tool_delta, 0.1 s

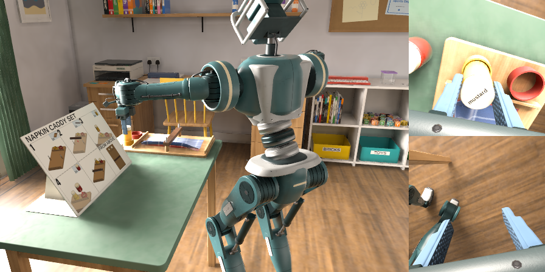R 246 459 1684, 0 100 0, 40 0 92, 70. L -374 524 1496, 0 100 1, 15 -1 99, 41. Base. Camera 611, 0 35 94, 100 1 0

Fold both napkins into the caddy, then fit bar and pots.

R500500500 L500500505500500500490 B500500500
